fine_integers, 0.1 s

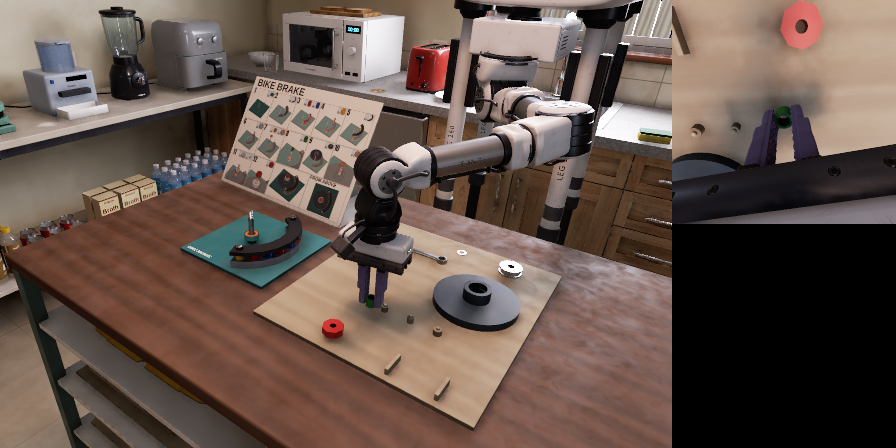R 852 28 46, 0 0 -100, 15 -99 0, 16. Base. Camera 1441 361 536, -73 -51 -46, -58 81 2
85242,2801,4613,31312,2287,17,1623,0,0,0

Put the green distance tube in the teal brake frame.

84833,76,9187,31313,2272,18,0,0,-4,0
